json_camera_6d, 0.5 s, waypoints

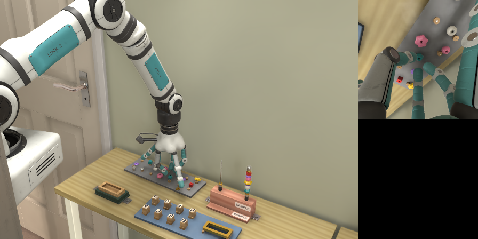R -32 171 1425, 0 90 44, 79 -27 55, 19, tips 0 -18 146, 109 -35 133, 11 14 146, -10 14 146, -110 -36 132. Base. Camera 832, 0 -90 -44
{"arm": {"position": [-0.032, 0.171, 1.425], "rotation": [-0.618, -0.344, 0.707, 0.786, -0.272, 0.555], "gripper": 0.019, "thumb": [0.000, -0.018, 0.146], "index": [0.109, -0.035, 0.133], "middle": [0.011, 0.014, 0.146], "ring": [-0.010, 0.014, 0.146], "little": [-0.110, -0.036, 0.132]}, "base": [0.000, 0.000, 0.000]}

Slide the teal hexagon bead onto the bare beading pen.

{"arm": {"position": [-0.031, 0.190, 1.436], "rotation": [-0.618, -0.351, 0.704, 0.786, -0.280, 0.551], "gripper": 0.023, "thumb": [0.000, -0.020, 0.147], "index": [0.113, -0.036, 0.129], "middle": [0.012, 0.016, 0.147], "ring": [-0.011, 0.015, 0.147], "little": [-0.114, -0.036, 0.128]}, "base": [0.000, 0.000, 0.000]}
